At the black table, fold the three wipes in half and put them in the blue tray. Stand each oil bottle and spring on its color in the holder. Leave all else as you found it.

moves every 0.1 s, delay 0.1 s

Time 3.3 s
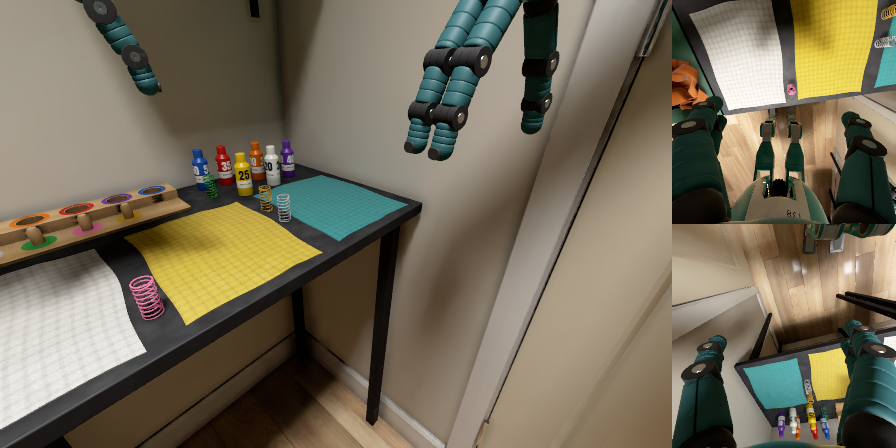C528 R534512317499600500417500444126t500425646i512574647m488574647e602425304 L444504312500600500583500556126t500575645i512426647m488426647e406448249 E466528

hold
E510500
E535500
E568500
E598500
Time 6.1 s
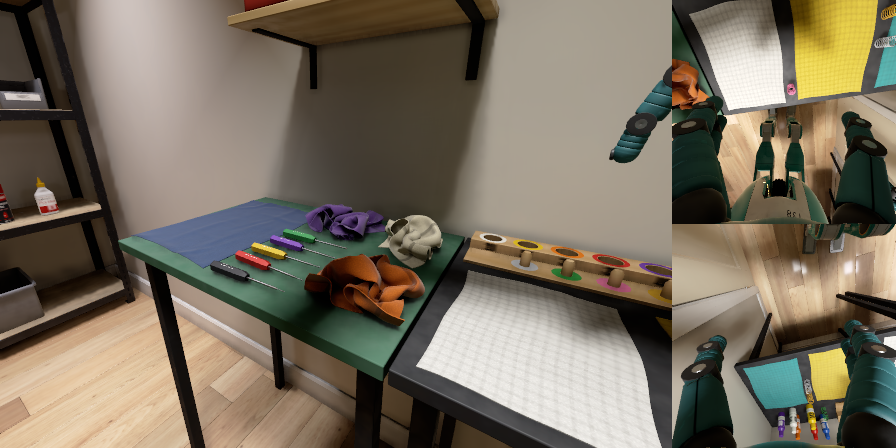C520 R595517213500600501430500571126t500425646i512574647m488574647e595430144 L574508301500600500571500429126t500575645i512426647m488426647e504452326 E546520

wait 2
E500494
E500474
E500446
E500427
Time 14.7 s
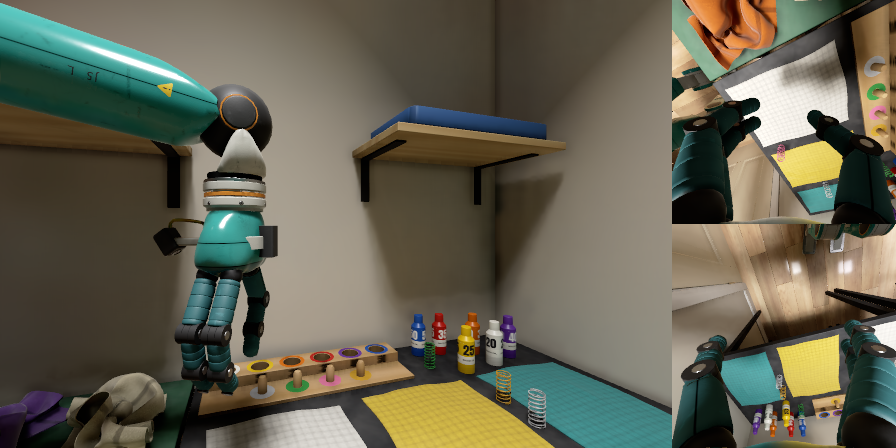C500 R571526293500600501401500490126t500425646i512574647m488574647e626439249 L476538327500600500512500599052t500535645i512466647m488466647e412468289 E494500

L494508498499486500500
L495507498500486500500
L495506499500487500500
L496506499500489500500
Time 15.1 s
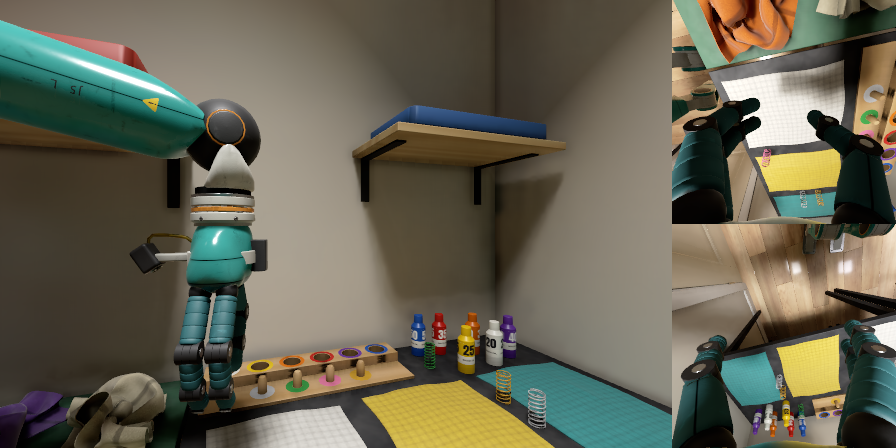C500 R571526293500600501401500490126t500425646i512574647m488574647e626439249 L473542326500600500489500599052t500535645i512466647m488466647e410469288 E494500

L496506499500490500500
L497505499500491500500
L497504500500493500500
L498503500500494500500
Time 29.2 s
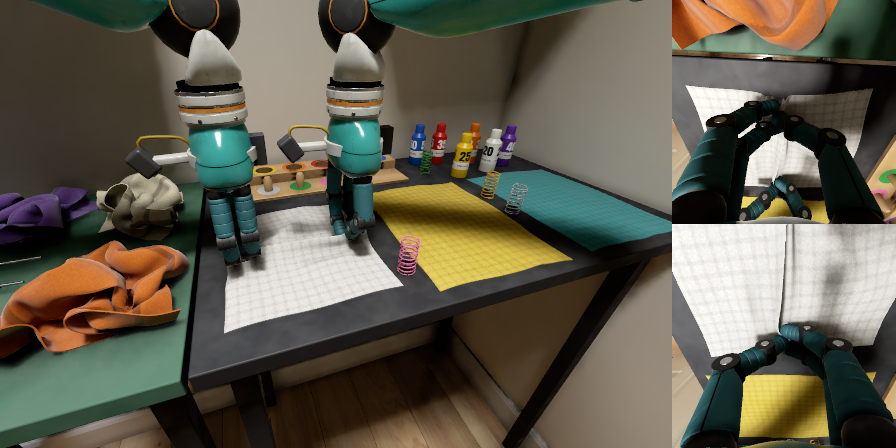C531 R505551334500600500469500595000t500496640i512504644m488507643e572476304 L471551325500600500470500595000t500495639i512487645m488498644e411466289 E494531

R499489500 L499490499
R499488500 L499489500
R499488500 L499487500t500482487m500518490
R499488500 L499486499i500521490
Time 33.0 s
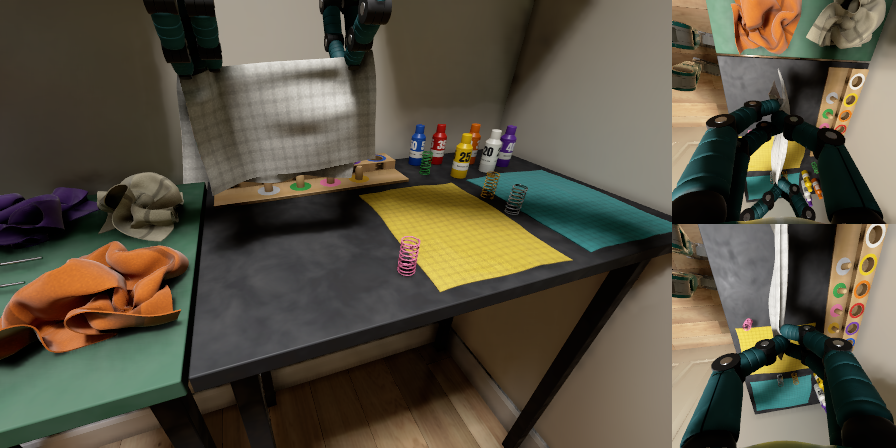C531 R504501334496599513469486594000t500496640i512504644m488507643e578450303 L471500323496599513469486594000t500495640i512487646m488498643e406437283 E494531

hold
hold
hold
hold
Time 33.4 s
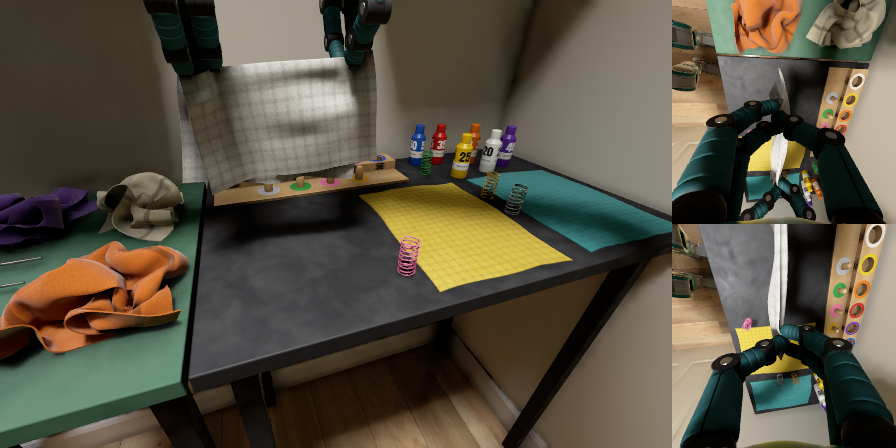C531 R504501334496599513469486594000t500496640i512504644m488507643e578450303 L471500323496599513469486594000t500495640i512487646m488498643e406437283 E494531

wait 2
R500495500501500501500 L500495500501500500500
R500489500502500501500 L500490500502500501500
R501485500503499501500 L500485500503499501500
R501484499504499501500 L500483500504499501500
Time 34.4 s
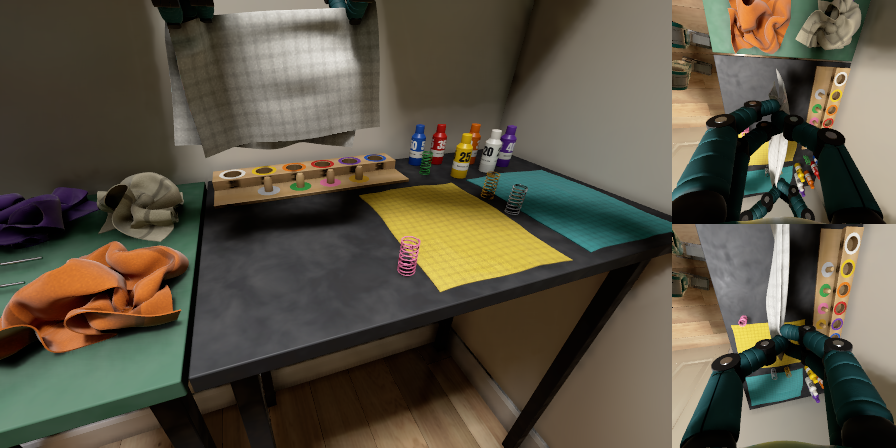C531 R505490334493598520468479592000t500496640i512504644m488507643e580445302 L471490323493598520468479592000t500495640i512487646m488498643e407431281 E494531

R501474502506499502500m500484492e506486495 L501474501506499503500
R501470503507499503500 L501470502507498503500
R501472503506498503500 L502471501506498503500
R502470504506498502500i500479489 L502469502506498503500
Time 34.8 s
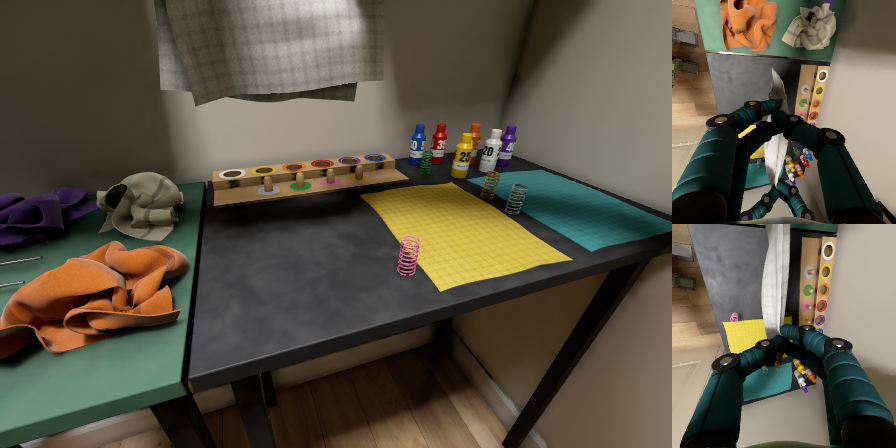C531 R505480335489595528468470590000t500496640i512504644m488507643e582439300 L471480323489595528468470590000t500495640i512487646m488498643e409424279 E494531

R502468505507498502500 L502469503507499503500
R502468505507499503500 L502469503507499503500
R502467505507499503500m500483492 L503467503507498503500
R503467506508498503500t500520488 L504467504508498503500
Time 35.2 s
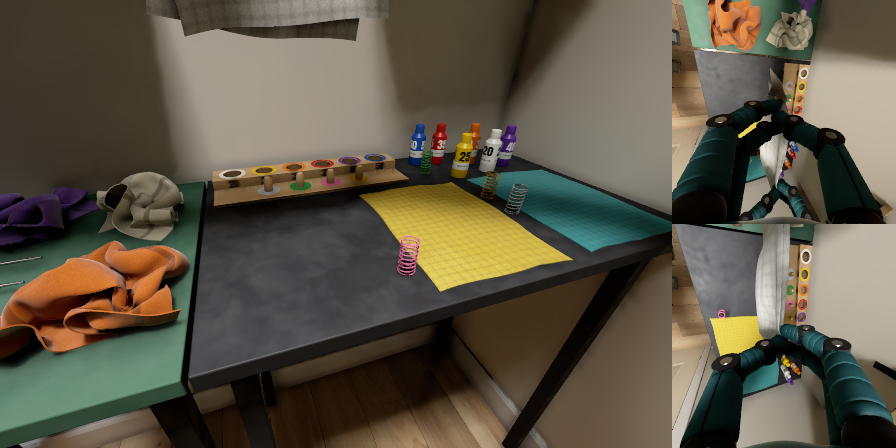C531 R505464337484591538467459585000t500496641i512504645m488506644e584434298 L472464325484591538467459585000t500495640i512487646m488498643e412418277 E494531

R503467507508498503500e505486493 L504467504508498503500
R503467508508498503500m500483491 L504467504508498503500
R503467508508498503500 L504467505508498503500
R503467508508498504500i500479488 L504467505508498503500
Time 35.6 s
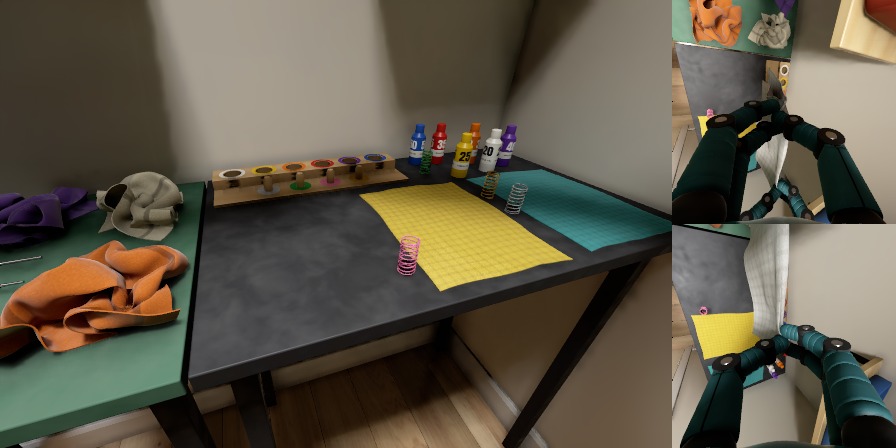C531 R507449340479585548467448579000t500496641i512504645m488506644e586428295 L474449327479586547467448579000t500495640i512487646m488498643e417411274 E494531

R503468509508498503500 L504468505508498503500
R503468509508498503500 L504469506509498504500
R503469509509498504500 L505469507509498505500e515485492
R504470511509498505500 L505469508509498505500e517486492
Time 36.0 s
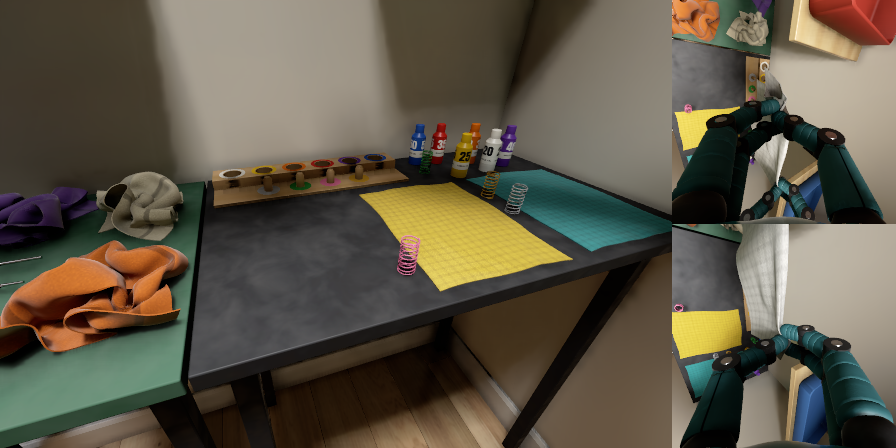C531 R508435344474578557467438571000t500496641i512504645m488506644e587425293 L475435329474578557467437571000t500495640i512487646m488499643e422405272 E494531

R505471512509497505500 L507471509509497504500e519488494
R506473514508497505500 L507473511508497505500
R507471516508497505500 L508472513508497505500
R507474517508497505500 L508475514508497505500
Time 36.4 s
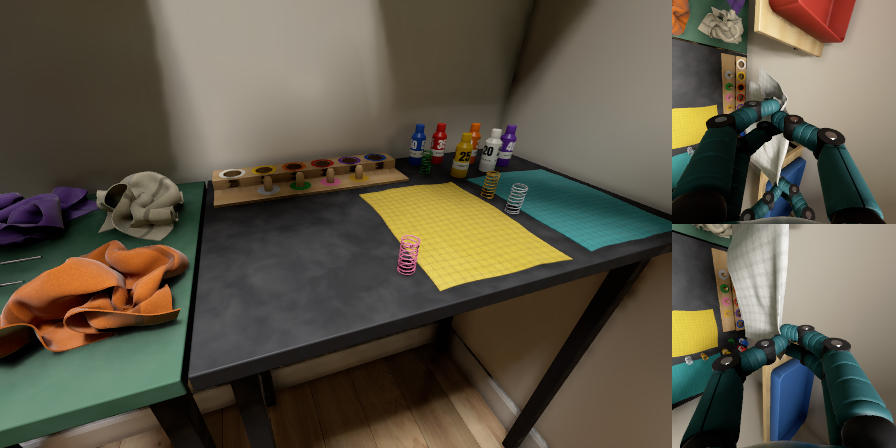C531 R510421349466568565469427561000t500496641i512503645m488506644e589423291 L478421334466568565470427561000t500495640i512487646m488499643e431400269 E494531

R507475518508498504500 L509475515509498504500
R507476519508498504500e504499497 L510476515509498504500
R507478518508497504500e504498497 L509478515508497504500
R508479518508497504500 L509479516507497504500
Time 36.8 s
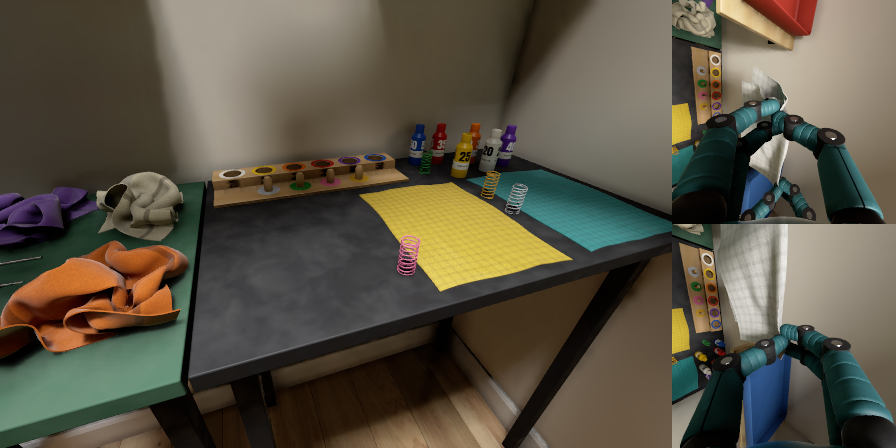C531 R512412356460559570472419552000t500496641i512503645m488506644e590423290 L481412339460559570472419552000t500495640i512487646m488499643e441398268 E494531

R507481518507498504500t500521487 L509480516507498504500
R506483518506498504500 L509482515507499504500
R506483516506498504500 L507484514506498503500
R506484515505498503500 L507485513505498503500
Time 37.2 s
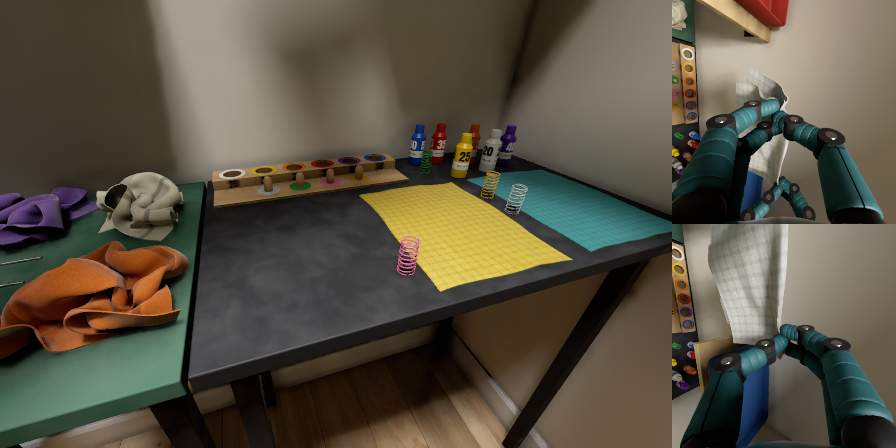C531 R515403364454549574475413542000t500496641i512503645m488506644e590423290 L485402346454549574475413542000t500495640i512487646m488499643e452398267 E494531

R505487513505499502500 L507487511505499503500
R504488512505499502500 L506489510505499503500
R504490510504499502500 L505490509504499502500
R504493508503499502500 L504492507503499501500
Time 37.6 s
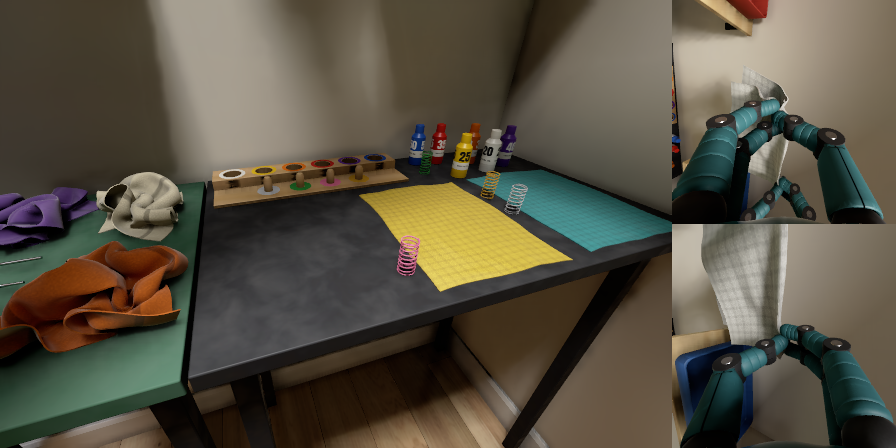C531 R518396371450541576477409535000t500496641i512503645m488506644e589423291 L488396352450541576478409535000t500495640i512487646m488499643e461400267 E494531

R502496505 L503495504
hold
hold
hold
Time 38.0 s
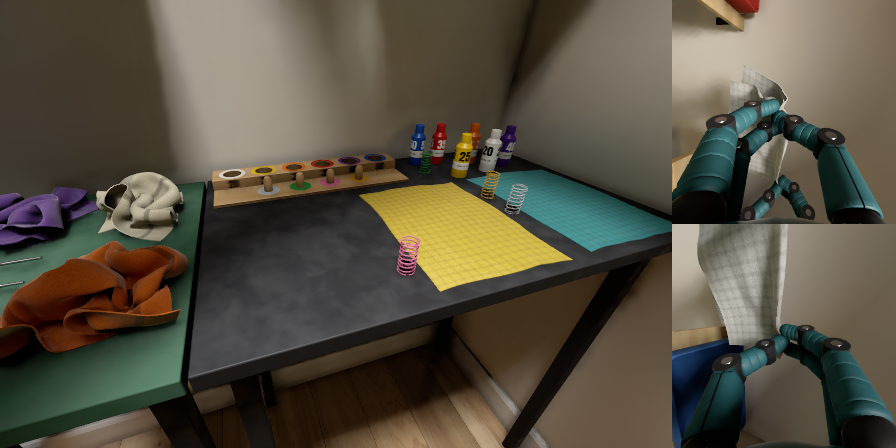C531 R519393374449538577479407531000t500496641i512503645m488506644e588424291 L489393354449538577479407531000t500495640i512487646m488499643e466401267 E494531

hold
hold
hold
hold
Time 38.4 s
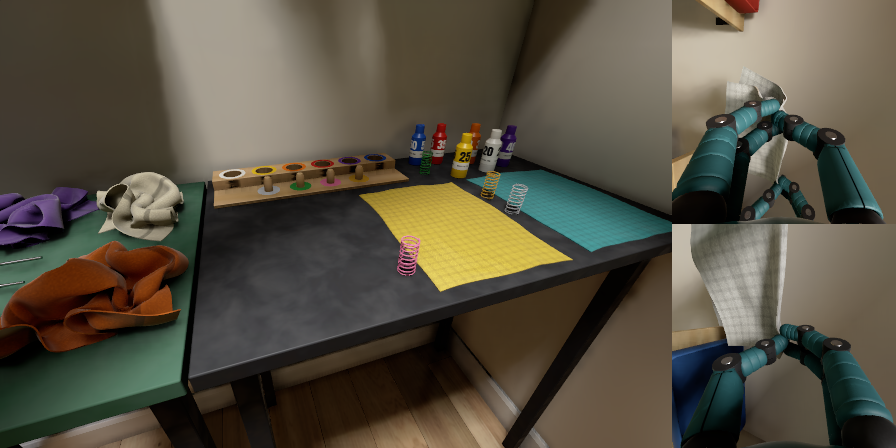C531 R519393374449538577479407531000t500496641i512503645m488506644e588424291 L489393354449538577479407531000t500495640i512487646m488499643e466401267 E494531

hold
E501495
E505474
E511443
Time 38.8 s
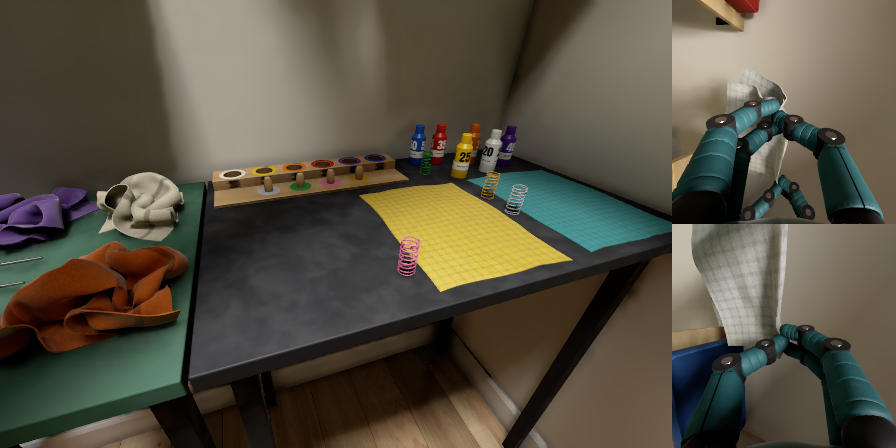C531 R519393373449538577479407531000t500496641i512503645m488506644e588424291 L489393354449538577479407531000t500495640i512487646m488499643e466401267 E494531

E516414
E518399
E517405
E512431
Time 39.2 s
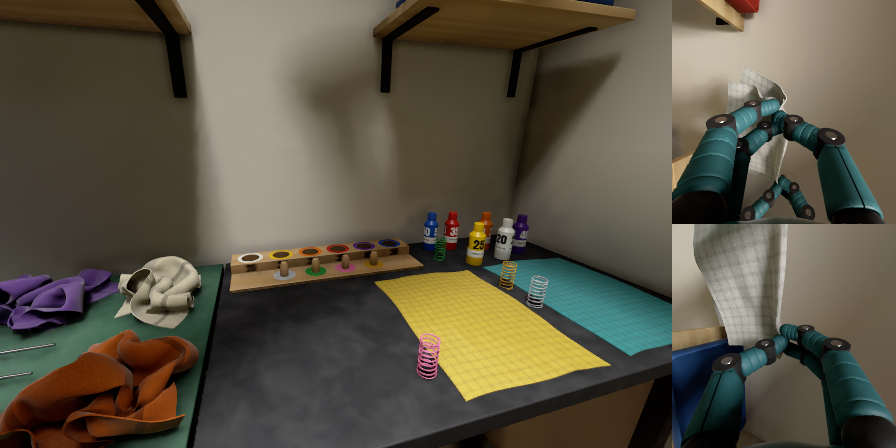C517 R527400370452538579480407532000t500496641i512503645m488506644e592430285 L496399352452538579480407532000t500495640i512487646m488499643e469407266 E498514

hold
hold
hold
hold
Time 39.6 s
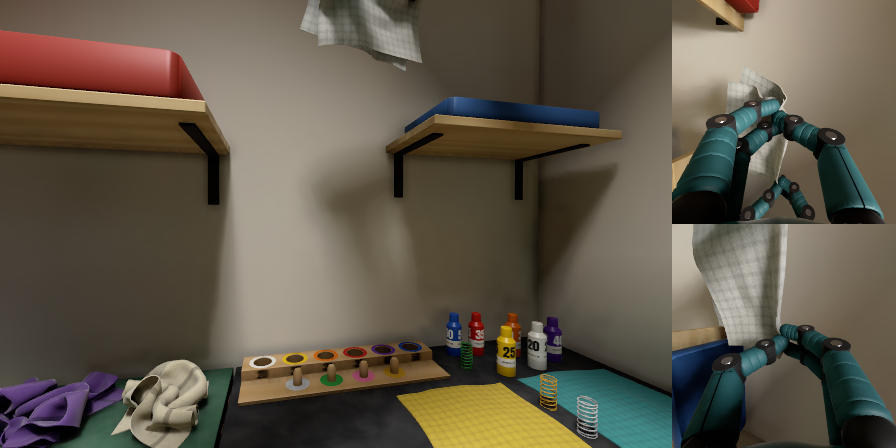C501 R533408370456538582482407533000t500496641i512503645m488506644e595438282 L502408354456538581482407533000t500495640i512487646m488499643e470416269 E500500

hold
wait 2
B502499499
B505499496
B505499495
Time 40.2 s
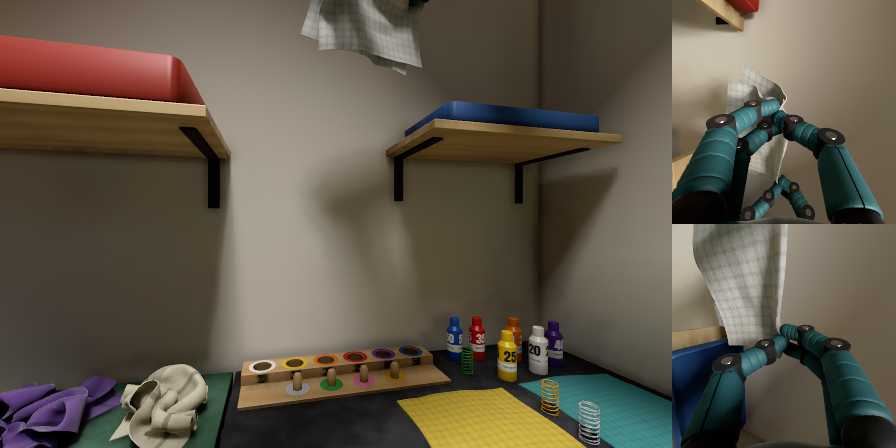C500 R534408370456537582482407533000t500496641i512503645m488506644e595438282 L502408354456538582482407533000t500495640i512487646m488499643e470416269 E500500

L500501502
B501500499
B502500499
B502499498
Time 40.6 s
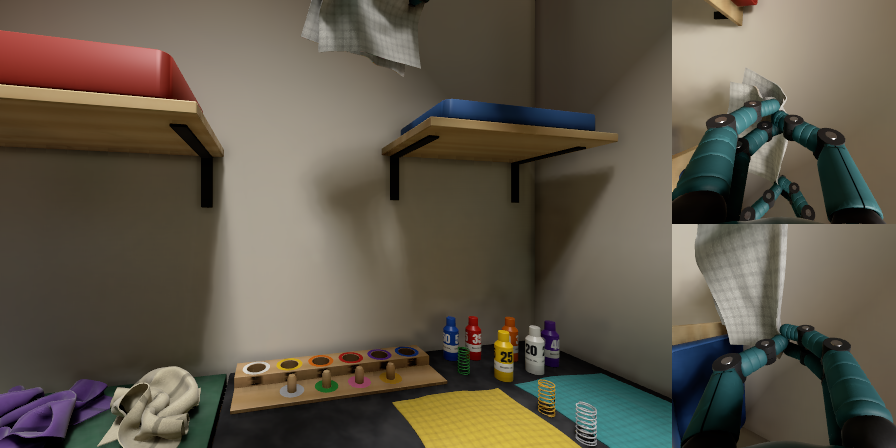C499 R532404370455538581482407533000t500496641i512503645m488506644e594434283 L501404354455538581482407533000t500495640i512487646m488499643e470412269 E500500

B503499497
B504499496
B506499495
B506499495
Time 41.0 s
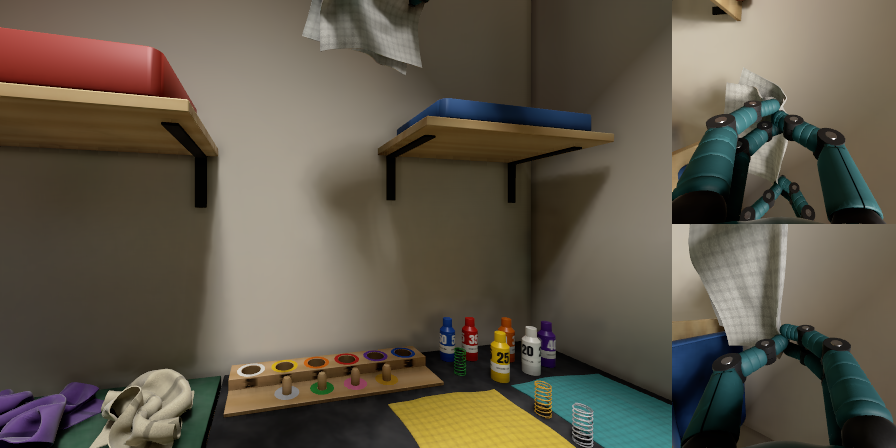C499 R529407372457538582482407533000t500496641i512503645m488506644e590437283 L498407356457538582482407533000t500495640i512487646m488499643e465414271 E500500

B507499494
B507499494
B508499493
B508499493
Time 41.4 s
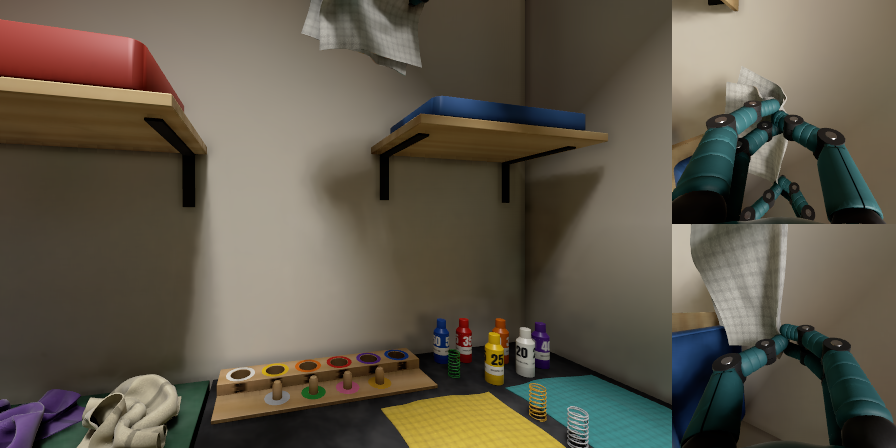C500 R538407370456538581482407533000t500496641i512503645m488506644e599437282 L507407354456538581482407533000t500495640i512487646m488499643e475415269 E500500

B509498492
B510498491
R501500500i500479488 B510498491
B510498491
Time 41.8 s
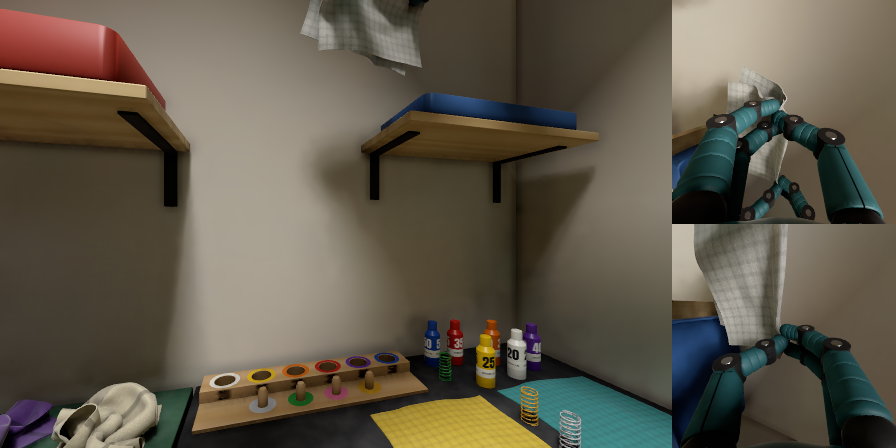C500 R532411367456538582482407533000t500496641i512503645m488506644e592442279 L501411351457538582482407533000t500495640i512487646m488499643e468419266 E500500

B510498491
B510498491
B511498491
B511498491
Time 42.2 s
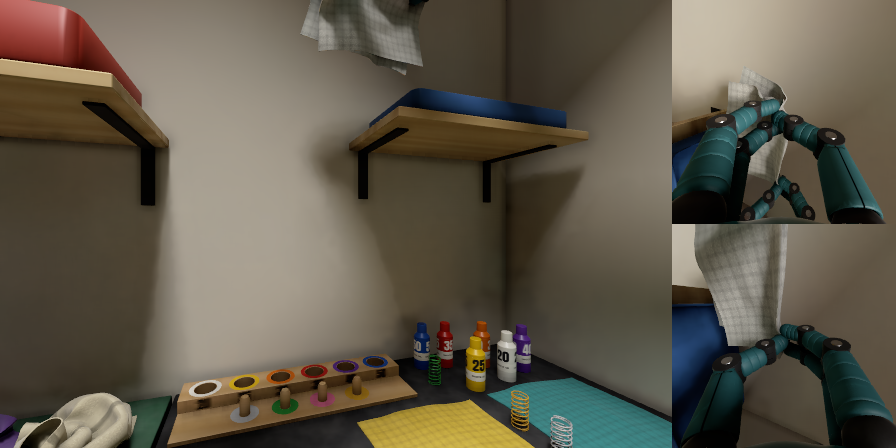C500 R530408376456538582482407533000t500496641i512503645m488506644e591438287 L499408359456538582482407533000t500495640i512487646m488499643e466416274 E500500

B510498491
B510499491
B510499491
B510498492
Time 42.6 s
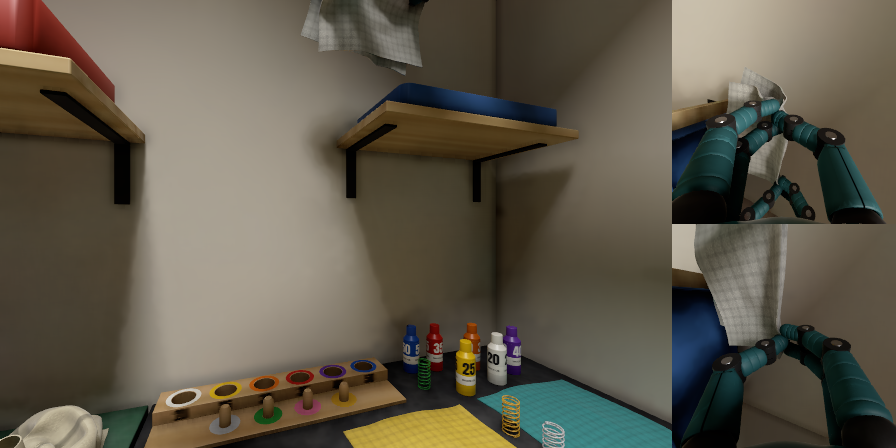C500 R534403370456538581482407533000t500496641i512503645m488506644e595434282 L502403354456538581482407533000t500495640i512487646m488499643e470411268 E500500

B509498492
B509498493
B508499493
B507499493
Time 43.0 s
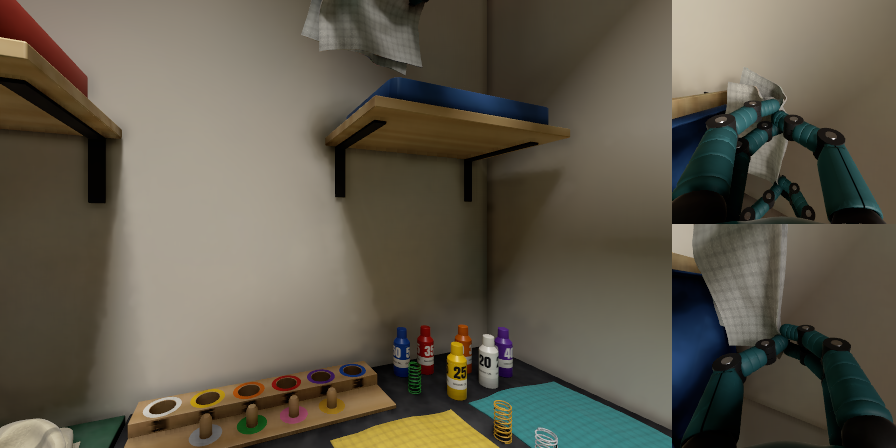C500 R538407368455538581482407533000t500496641i512504645m488506644e600437280 L507407351455538581482407533000t500495640i512487646m488499643e476415266 E500500

B507499494
B506499495
B505499496
B504499496
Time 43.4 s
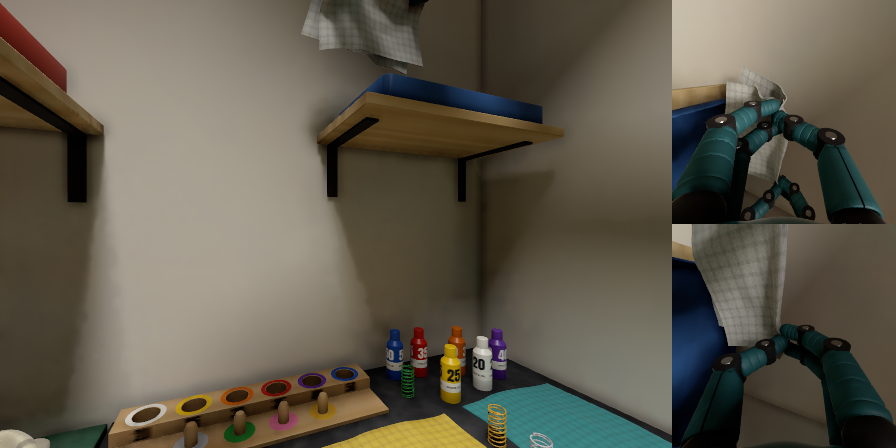C500 R534407370456538582482407533000t500496641i512504645m488506644e595437282 L503407354456538581482407533000t500495640i512487646m488499643e471414269 E500500

B504499497
B503499498
B502500498
Lt500481487
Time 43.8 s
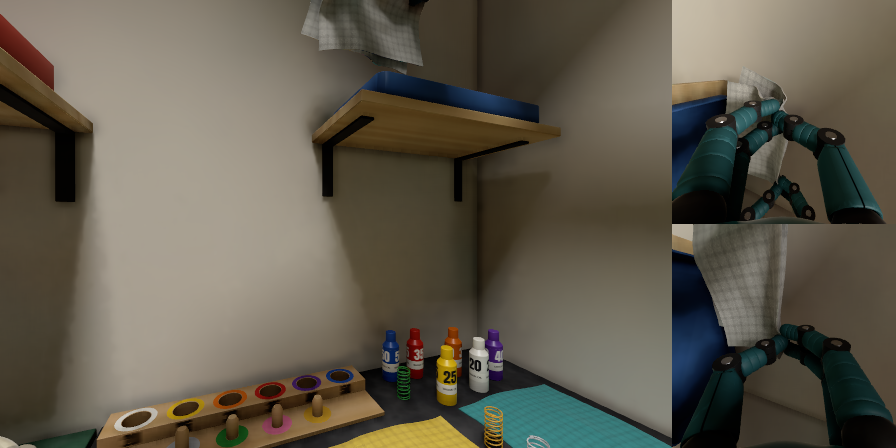C500 R531403367456538582482407533000t500496641i512504645m488506644e592434279 L500403351456538582482407533000t500495640i512487646m488499643e468411266 E500500

hold
hold
Lt500481486i500522489
hold
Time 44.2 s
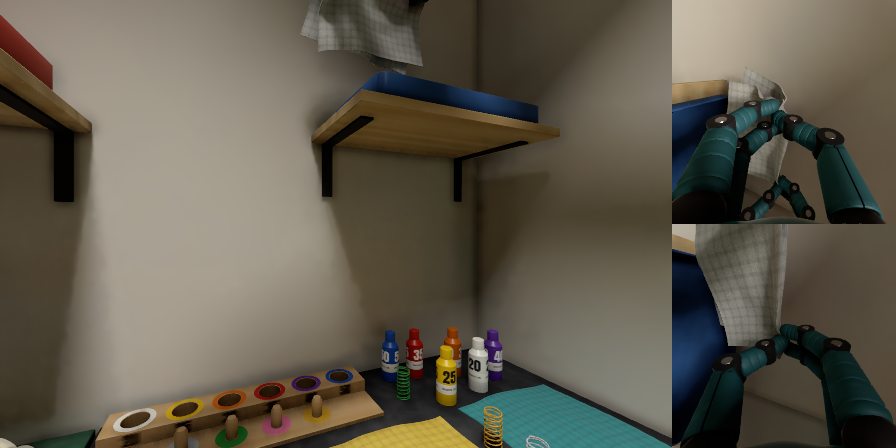C500 R531403367456538582482407533000t500496641i512504645m488506644e592434279 L500403351456538582482407533000t500495640i512487646m488499643e468411266 E500500

hold
hold
hold
hold
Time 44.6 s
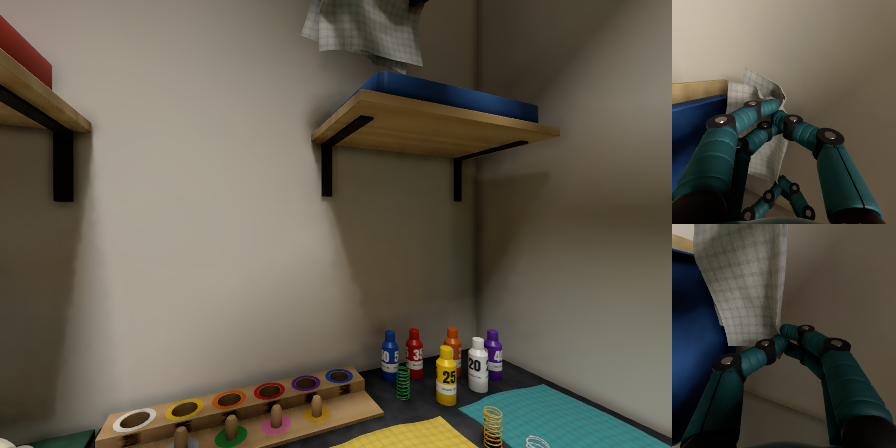C500 R529407370455538581482407533000t500496641i512504645m488506644e591437282 L498407353456538581482407533000t500495640i512487646m488499643e467414269 E500500

hold
hold
hold
hold
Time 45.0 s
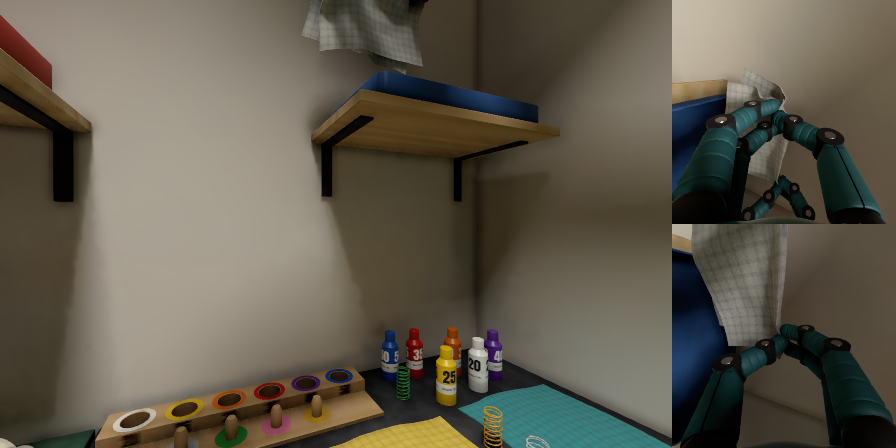C500 R529407370455538581482407533000t500496641i512504645m488506644e591437282 L498407353456538581482407533000t500495640i512487646m488499643e467414269 E500500

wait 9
B500499499
B502494494
B504485487
B506477481
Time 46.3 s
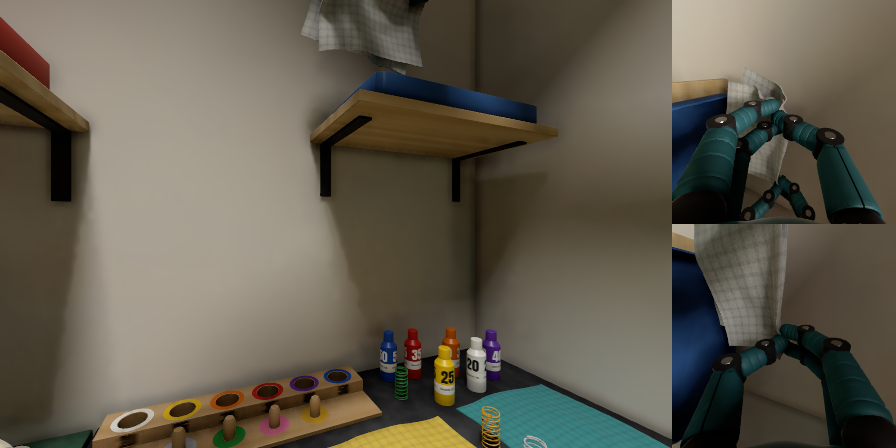C500 R532403367457538582482407533000t500496641i512504645m488506644e593434279 L500403351457538582482407533000t500495640i512487646m488499643e469411267 E500500

B507474478
B507475478
B505479482
B503488489
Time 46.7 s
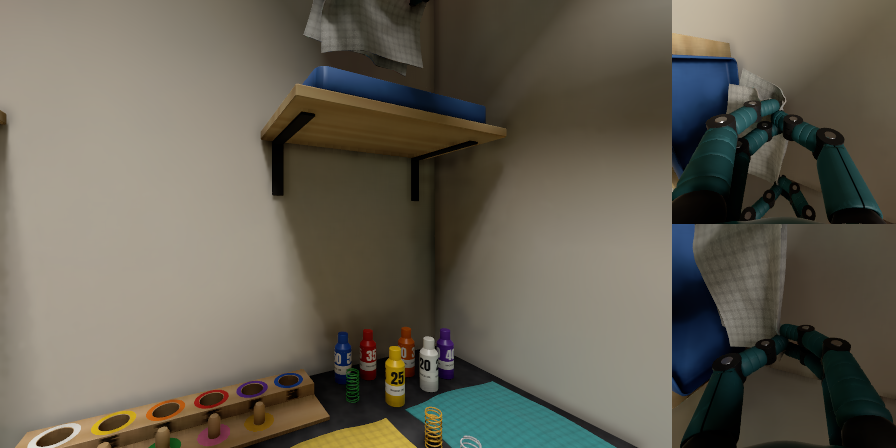C500 R530410374455538581482407533000t500496641i512504645m488506644e592440286 L499410357455538581482407533000t500495640i512487646m488499643e467417272 E500500

hold
hold
hold
hold
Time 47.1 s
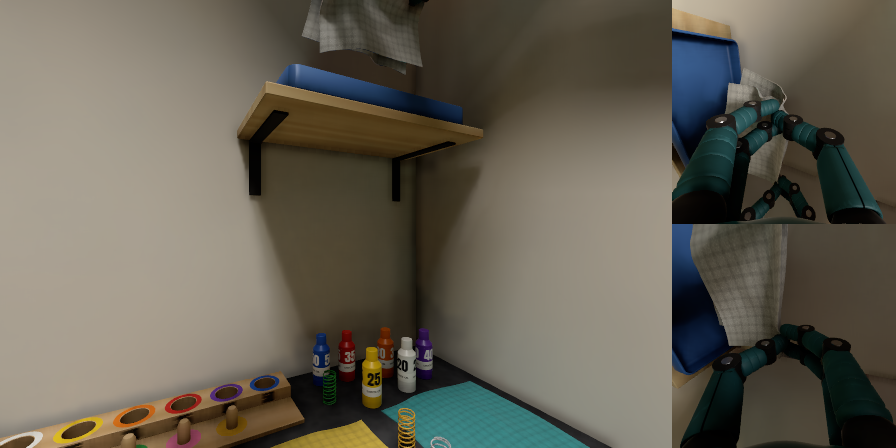C501 R532408371454538581481407533000t500496641i512504645m488506644e595439284 L501408354454538581481407533000t500495640i512487646m488499643e471416269 E500500

hold
hold
hold
hold
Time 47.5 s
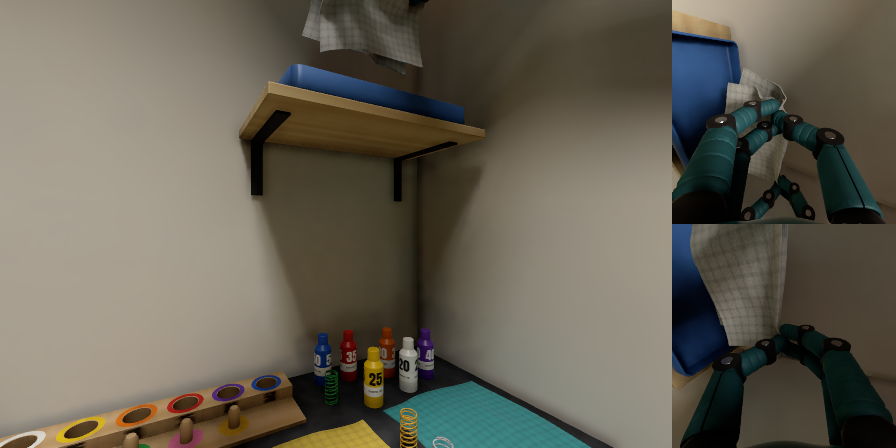C501 R532408371454538581481407533000t500496641i512504645m488506644e595439284 L501408354455538581481407533000t500495640i512487646m488499643e471416269 E500500

hold
hold
hold
hold
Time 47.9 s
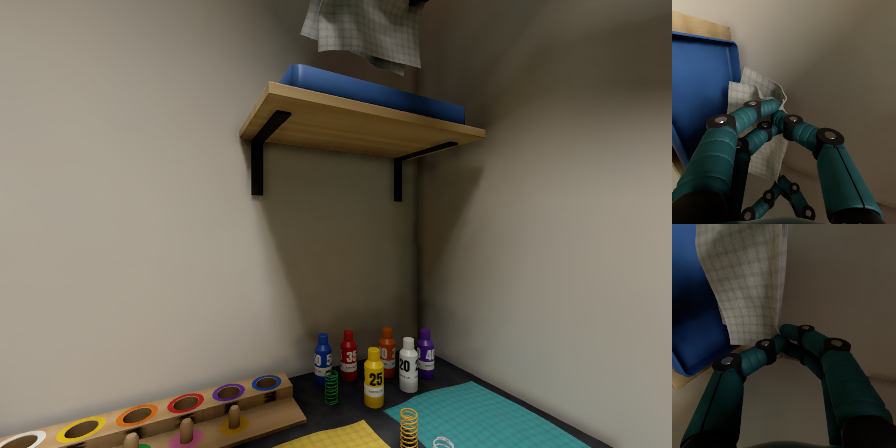C500 R531407370456538582482407533000t500496641i512504645m488506644e592438282 L499407353456538581482407533000t500495640i512487646m488499643e468415269 E500500

hold
hold
hold
hold
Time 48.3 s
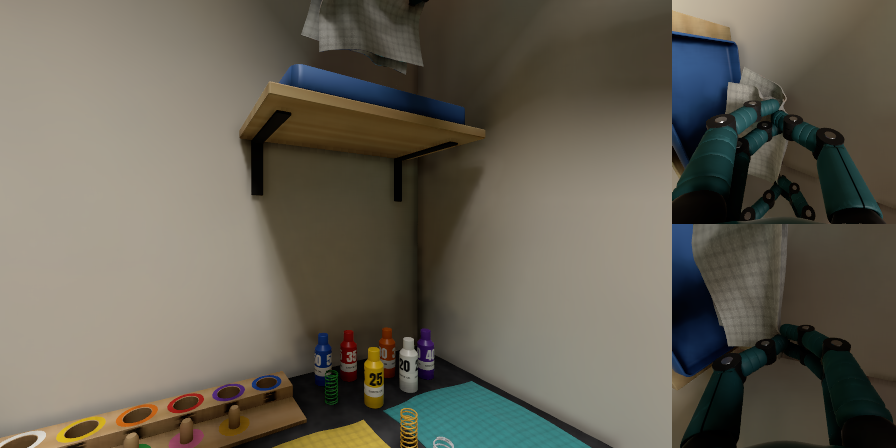C500 R531407370456538582482407533000t500496641i512504645m488506644e592438282 L499407353456538581482407533000t500495640i512487646m488499643e468415269 E500500

hold
hold
hold
hold
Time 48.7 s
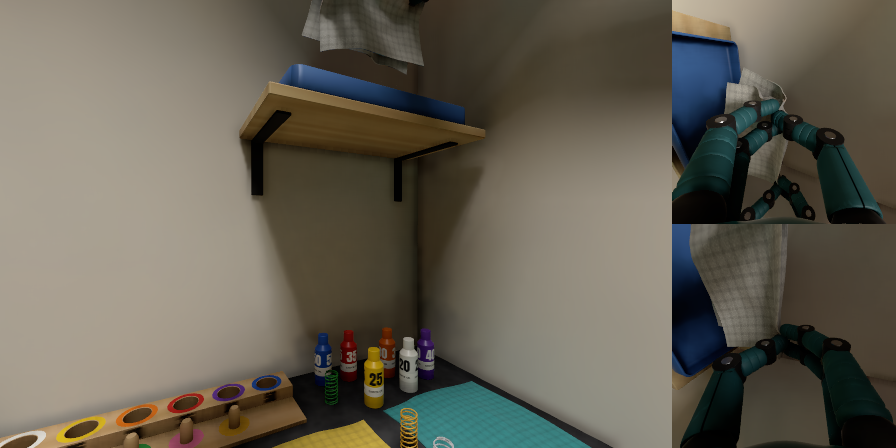C500 R531407370456538582482407533000t500496641i512504645m488506644e592438282 L499407353456538581482407533000t500495640i512487646m488499643e468415269 E500500

hold
hold
hold
hold
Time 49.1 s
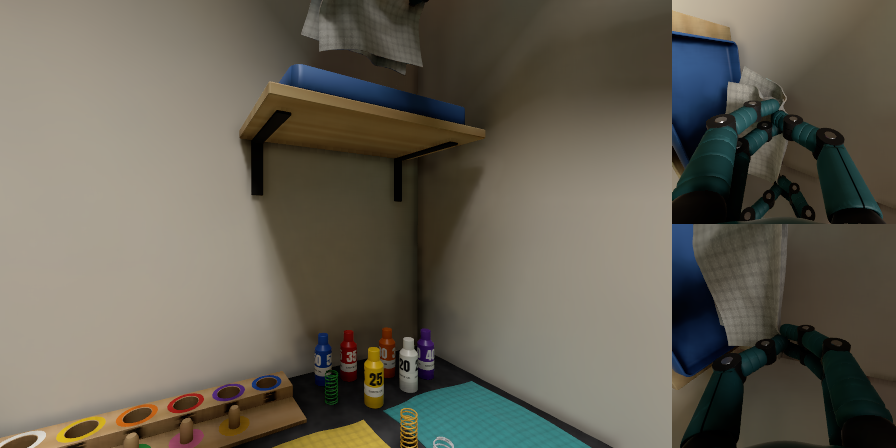C500 R531407370456538582482407533000t500496641i512504645m488506644e592438282 L499407353456538581482407533000t500495640i512487646m488499643e468415269 E500500

hold
hold
hold
hold
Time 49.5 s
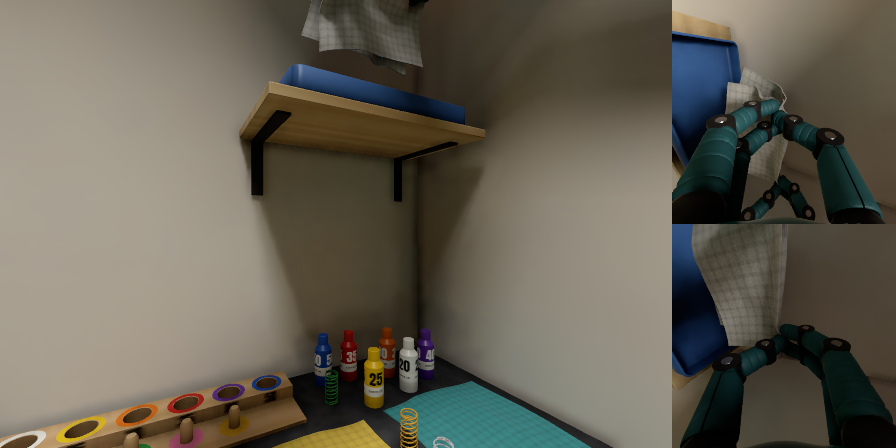C500 R531407370456538582482407533000t500496641i512504645m488506644e592438282 L499407353456538581482407533000t500495640i512487646m488499643e468415269 E500500

R498500503 L498500503
R496500506499500500500 L496500506499500500500
R494501508498500499500 L494501509499500499500
R493501509 L493501510499500499500
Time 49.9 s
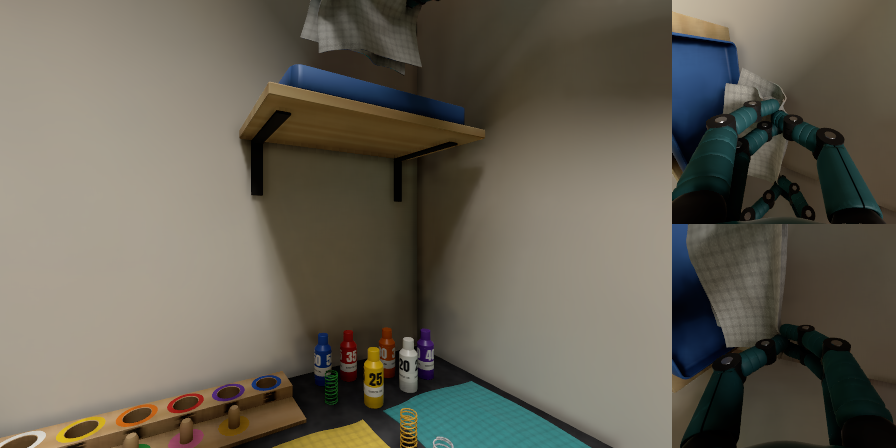C500 R529407371456539581482408534000t500496641i512504645m488506644e590437282 L498407355456539581482408534000t500495640i512487646m488499643e468416269 E500500

R491501511499501499500i500478488 L492502511498501499500
R491502512498501499500 L492503512498501499500
R491504513498501499500 L491504513498500499500
R491505513498500499500m500483491 L491505514498500499500
